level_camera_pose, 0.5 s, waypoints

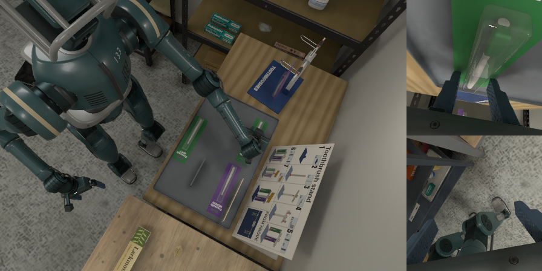R -402 1247 187, 33 94 -1, -88 30 -38, 110. L 317 1128 440, 33 71 63, -88 -1 47, 39. Base. Camera 2002, 6 94 35, 100 -7 0
R400812297533594499412530462110 L579782360533571563412499547039 B500500500

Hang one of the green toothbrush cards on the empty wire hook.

L579782360533571563412499547034
